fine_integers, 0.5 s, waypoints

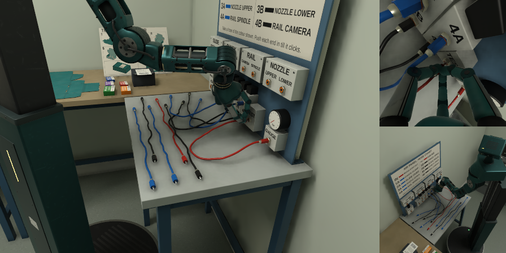R 402 -397 77, 42 -40 -81, -29 -91 30, 0, tips 0 -11 151, 2 1 147, -10 6 152. Base. Camera -360 -697 444, 73 50 -46, 57 -82 2
40159,-39727,7727,26635,-3032,6852,0,0,-1050,15108,193,111,14670,-994,574,15231,0,0,0

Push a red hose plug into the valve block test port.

41282,-40620,7832,26652,-3016,6740,1611,0,1168,13707,-1615,-893,13182,1909,-1128,12834,8,1,2
